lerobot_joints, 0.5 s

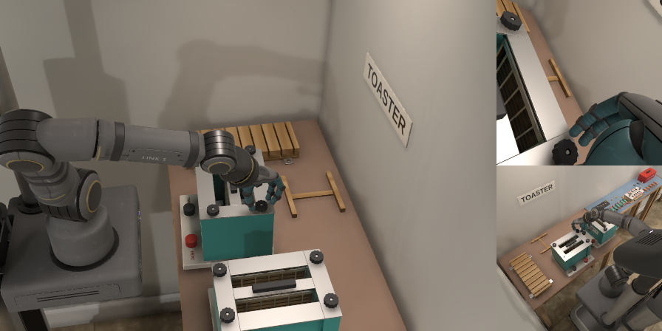R joints -68 -29 -76 119 -11 38 -32, 440 -63 175, 0 -1 -100, 91 42 0, 32, tips 12 17 104, 18 62 105, 3 62 105. Torso joints 531. Base. Camera 272 -900 1009, 13 75 -65, 99 -16 0
{"j1.pos": -67.7, "j2.pos": -29.4, "j3.pos": -75.5, "j4.pos": 118.6, "j5.pos": -10.6, "j6.pos": 38.4, "j7.pos": -32.3, "grip.pos": 40, "thumb_x.pos": 12.3, "thumb_y.pos": 17.1, "thumb_z.pos": 104.4, "index_x.pos": 18.3, "index_y.pos": 61.7, "index_z.pos": 105.4, "middle_x.pos": 3.2, "middle_y.pos": 61.9, "middle_z.pos": 104.8, "t1.pos": 530.8, "forward.pos": 0.0, "left.pos": 0.0, "turn_left.pos": 0.0}

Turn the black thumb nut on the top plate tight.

{"j1.pos": -106.9, "j2.pos": -58.0, "j3.pos": -92.4, "j4.pos": 85.7, "j5.pos": -21.2, "j6.pos": 87.6, "j7.pos": -86.3, "grip.pos": 40, "thumb_x.pos": 11.6, "thumb_y.pos": 16.6, "thumb_z.pos": 104.4, "index_x.pos": 18.3, "index_y.pos": 61.6, "index_z.pos": 105.4, "middle_x.pos": 3.1, "middle_y.pos": 61.2, "middle_z.pos": 104.7, "t1.pos": 530.7, "forward.pos": 0.0, "left.pos": -0.1, "turn_left.pos": 0.0}
